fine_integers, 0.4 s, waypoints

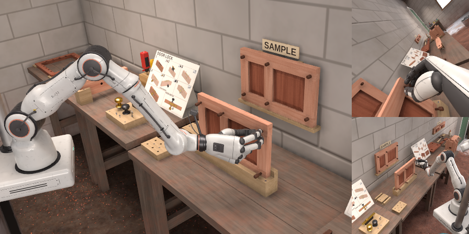R 875 -178 277, 93 35 -14, 35 -93 0, 7, tips 21 51 176, 34 78 177, 8 81 179, -15 61 79, -31 60 72. Base. Camera 366 -1382 1044, 16 87 -46, 97 -23 -10
87452,-17773,27682,-21716,-3998,-18889,664,2140,5147,17623,3421,7765,17719,841,8118,17855,-1463,6118,7915,-3122,5950,7177,0,0,0

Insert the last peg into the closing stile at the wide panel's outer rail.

85926,-18432,27726,-21717,-3997,-18888,2349,2140,4506,17621,3418,8908,17752,887,9028,17753,-1454,5803,8669,-3052,5649,7819,-7,-2,-5
